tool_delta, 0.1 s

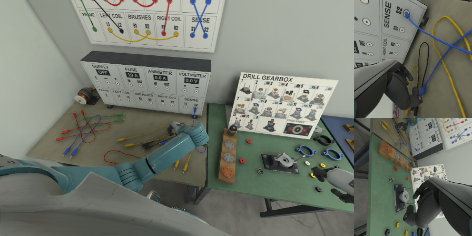R 468 456 104, 35 92 19, -47 0 88, 11, tips 18 28 106, 17 66 108, 6 43 74. L -38 576 344, -52 85 -10, 19 0 -98, 11, tips 17 -29 106, 17 -66 108, 6 -43 74. Base. Head 21 51. Camera 618, 0 77 64, 100 0 0

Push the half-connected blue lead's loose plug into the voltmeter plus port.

R500500500500500500501t500500500i500500499m500500500 L503500504500500500501t500500500i500501500m500500500 B500500500
